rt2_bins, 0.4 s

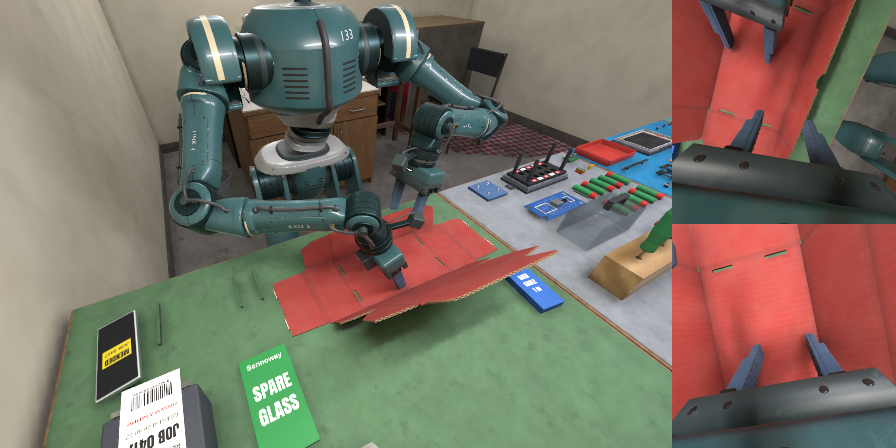R 446 13 820, -1 39 -92, 100 2 0, 60. L 352 100 894, 5 -21 -98, -99 -13 -3, 55. Base. Camera 797 -278 1330, -70 32 -64, 42 91 -1

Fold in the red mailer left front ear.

0 128 128 128 128 128 128 115 104 155 133 107 177 215 250 128 128 128
